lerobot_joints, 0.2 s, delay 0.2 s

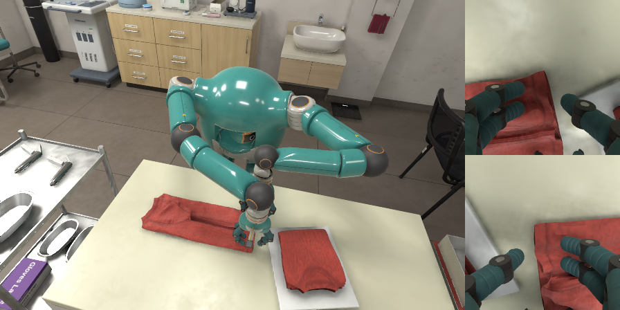R joints 127 9 -79 45 -80 92 -27, 533 144 798, -11 -1 -99, 1 -100 1, 37, tips 0 -28 146, 12 26 147, -12 26 147. L joints 111 69 -72 129 -91 87 162, 429 141 800, 9 0 -100, 23 97 2, 37, tips 0 28 146, 12 -26 147, -12 -26 147. Torso joints 320. Base. Camera 1024 156 1545, -75 -14 -64, -22 97 5
{"right_j1.pos": 127.3, "right_j2.pos": 9.2, "right_j3.pos": -78.9, "right_j4.pos": 45.1, "right_j5.pos": -80.3, "right_j6.pos": 92.1, "right_j7.pos": -27.2, "right_grip.pos": 29, "right_thumb_x.pos": 0.0, "right_thumb_y.pos": -27.7, "right_thumb_z.pos": 145.7, "right_index_x.pos": 11.5, "right_index_y.pos": 26.3, "right_index_z.pos": 147.0, "right_middle_x.pos": -11.5, "right_middle_y.pos": 26.1, "right_middle_z.pos": 146.7, "left_j1.pos": 111.3, "left_j2.pos": 69.3, "left_j3.pos": -71.6, "left_j4.pos": 128.7, "left_j5.pos": -91.3, "left_j6.pos": 86.9, "left_j7.pos": 161.7, "left_grip.pos": 29, "left_thumb_x.pos": 0.0, "left_thumb_y.pos": 27.5, "left_thumb_z.pos": 145.5, "left_index_x.pos": 11.5, "left_index_y.pos": -26.2, "left_index_z.pos": 146.7, "left_middle_x.pos": -11.5, "left_middle_y.pos": -26.1, "left_middle_z.pos": 146.6, "t1.pos": 320.0, "forward.pos": 0.0, "left.pos": 0.0, "turn_left.pos": 0.0}

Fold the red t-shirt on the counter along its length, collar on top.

{"right_j1.pos": 126.3, "right_j2.pos": 10.8, "right_j3.pos": -79.2, "right_j4.pos": 47.7, "right_j5.pos": -80.6, "right_j6.pos": 91.3, "right_j7.pos": -26.4, "right_grip.pos": 29, "right_thumb_x.pos": 0.0, "right_thumb_y.pos": -27.8, "right_thumb_z.pos": 145.7, "right_index_x.pos": 11.5, "right_index_y.pos": 26.5, "right_index_z.pos": 146.9, "right_middle_x.pos": -11.5, "right_middle_y.pos": 25.7, "right_middle_z.pos": 146.7, "left_j1.pos": 110.8, "left_j2.pos": 67.6, "left_j3.pos": -72.2, "left_j4.pos": 127.1, "left_j5.pos": -92.5, "left_j6.pos": 86.7, "left_j7.pos": 161.5, "left_grip.pos": 29, "left_thumb_x.pos": 0.0, "left_thumb_y.pos": 27.7, "left_thumb_z.pos": 145.5, "left_index_x.pos": 11.5, "left_index_y.pos": -26.3, "left_index_z.pos": 146.7, "left_middle_x.pos": -11.5, "left_middle_y.pos": -25.7, "left_middle_z.pos": 146.5, "t1.pos": 320.0, "forward.pos": 0.0, "left.pos": 0.0, "turn_left.pos": 0.0}
